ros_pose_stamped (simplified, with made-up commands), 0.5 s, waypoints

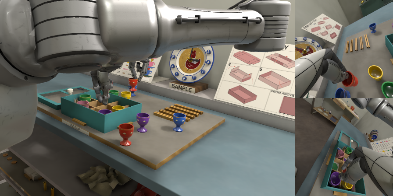R 445 -72 111, 3 -7 -100, 53 85 -4, 3, tips 16 36 134, 17 65 135, 7 46 78, -11 44 71. L 773 -52 117, -1 1 -100, -22 98 2, 0, tips 17 -43 134, 18 -57 135, 7 -47 72, -11 -44 64. Camera -190 -458 349, 90 33 -29, 36 -93 7
right_pose: {position: {x: 0.4449, y: -0.0719, z: 0.1105}, orientation: {x: 0.274, y: 0.961, z: -0.027, w: 0.026}}
right_gripper: {position: 0.0028}
right_thumb: {thumb_x: 0.0162, thumb_y: 0.0363, thumb_z: 0.1339}
right_index: {index_x: 0.0171, index_y: 0.0646, index_z: 0.1349}
right_middle: {middle_x: 0.0071, middle_y: 0.0459, middle_z: 0.0778}
right_ring: {ring_x: -0.0108, ring_y: 0.0437, ring_z: 0.0708}
left_pose: {position: {x: 0.7728, y: -0.0515, z: 0.1174}, orientation: {x: 0.109, y: -0.994, z: -0.008, w: 0.004}}
left_gripper: {position: 0.0000}
left_thumb: {thumb_x: 0.0172, thumb_y: -0.0427, thumb_z: 0.1341}
left_index: {index_x: 0.0180, index_y: -0.0567, index_z: 0.1354}
left_middle: {middle_x: 0.0072, middle_y: -0.0473, middle_z: 0.0718}
left_ring: {ring_x: -0.0107, ring_y: -0.0441, ring_z: 0.0638}

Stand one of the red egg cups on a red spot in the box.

right_pose: {position: {x: 0.4624, y: -0.1372, z: 0.1283}, orientation: {x: 0.402, y: 0.915, z: -0.014, w: 0.009}}
right_gripper: {position: 0.0307}
right_thumb: {thumb_x: 0.0128, thumb_y: 0.0168, thumb_z: 0.1340}
right_index: {index_x: 0.0163, index_y: 0.0839, index_z: 0.1349}
right_middle: {middle_x: 0.0071, middle_y: 0.0469, middle_z: 0.0798}
right_ring: {ring_x: -0.0113, ring_y: 0.0437, ring_z: 0.0704}
left_pose: {position: {x: 0.6926, y: -0.0168, z: 0.1579}, orientation: {x: 0.051, y: -0.999, z: -0.010, w: 0.004}}
left_thumb: {thumb_x: 0.0184, thumb_y: -0.0547, thumb_z: 0.1299}
left_index: {index_x: 0.0200, index_y: -0.0457, index_z: 0.1314}
left_middle: {middle_x: 0.0070, middle_y: -0.0484, middle_z: 0.0680}
left_ring: {ring_x: -0.0107, ring_y: -0.0457, ring_z: 0.0608}
